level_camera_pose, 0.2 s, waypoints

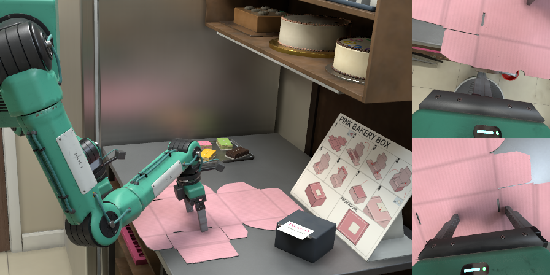R 13 777 1479, 20 98 8, 35 0 -94, 110. L -223 798 1543, 43 89 16, 35 0 -94, 0. Base. Camera 794, 2 34 94, 100 -5 0
R503694620520598508535500406110 L444699636543589516535500406000 B500500500

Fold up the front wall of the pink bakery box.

R503697619520598507535500406110 L446702636543589515535499406000
